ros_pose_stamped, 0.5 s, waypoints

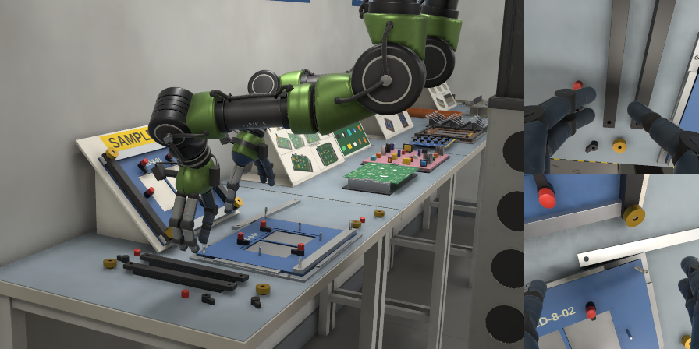R 481 -142 78, 12 -27 -95, -16 -95 25, 126, tips 0 -75 146, 12 74 147, -12 74 146. L 398 215 82, 1 0 -100, 1 -100 0, 31, tips 0 24 145, 12 -23 146, -12 -23 146. Base. Camera -227 1228 468, 43 -87 -22, -89 -45 3
right_pose: {position: {x: 0.4807, y: -0.1420, z: 0.0785}, orientation: {x: 0.986, y: -0.071, z: 0.069, w: 0.134}}
right_gripper: {position: 0.1261}
right_thumb: {thumb_x: 0.0000, thumb_y: -0.0746, thumb_z: 0.1457}
right_index: {index_x: 0.0115, index_y: 0.0745, index_z: 0.1469}
right_middle: {middle_x: -0.0115, middle_y: 0.0740, middle_z: 0.1464}
left_pose: {position: {x: 0.3980, y: 0.2148, z: 0.0815}, orientation: {x: 1.000, y: 0.007, z: 0.003, w: 0.000}}
left_gripper: {position: 0.0306}
left_thumb: {thumb_x: 0.0000, thumb_y: 0.0243, thumb_z: 0.1451}
left_index: {index_x: 0.0115, index_y: -0.0234, index_z: 0.1464}
left_middle: {middle_x: -0.0115, middle_y: -0.0235, middle_z: 0.1465}
base: {forward: 0.0000, left: 0.0000, turn_left: 0.000}

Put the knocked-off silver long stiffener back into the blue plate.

right_pose: {position: {x: 0.4805, y: -0.1448, z: 0.0779}, orientation: {x: 0.986, y: -0.071, z: 0.069, w: 0.132}}
right_index: {index_x: 0.0115, index_y: 0.0737, index_z: 0.1469}
right_middle: {middle_x: -0.0115, middle_y: 0.0738, middle_z: 0.1467}
left_pose: {position: {x: 0.3979, y: 0.2123, z: 0.0822}, orientation: {x: 1.000, y: 0.007, z: 0.003, w: -0.001}}
left_gripper: {position: 0.0312}
left_thumb: {thumb_x: 0.0000, thumb_y: 0.0246, thumb_z: 0.1452}
left_index: {index_x: 0.0115, index_y: -0.0238, index_z: 0.1465}
left_middle: {middle_x: -0.0115, middle_y: -0.0238, middle_z: 0.1465}
base: {forward: 0.0005, left: -0.0699, turn_left: 0.000}
